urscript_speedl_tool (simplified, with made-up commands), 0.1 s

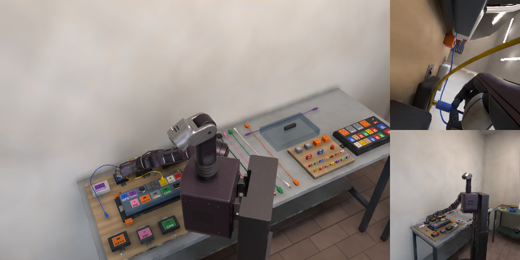R -438 1246 1164, -79 39 46, -55 -15 -82, 0, tips 12 30 91, 16 44 92, 6 38 53, -8 36 47, -18 36 43. Base. Camera 1311, -4 65 75, 100 6 0

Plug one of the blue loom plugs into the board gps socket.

speedl(in_tool([-0.018, 0.006, -0.006, 0.00, 0.00, 0.00]), a=5)
rq_move(255)
set_thumb([0.000, 0.000, 0.000])
set_index([0.000, 0.000, 0.000])
set_middle([0.000, 0.000, 0.000])
set_ring([0.000, 0.000, 0.000])
set_little([0.000, 0.000, 0.000])
set_base([0.000, 0.000, 0.00])
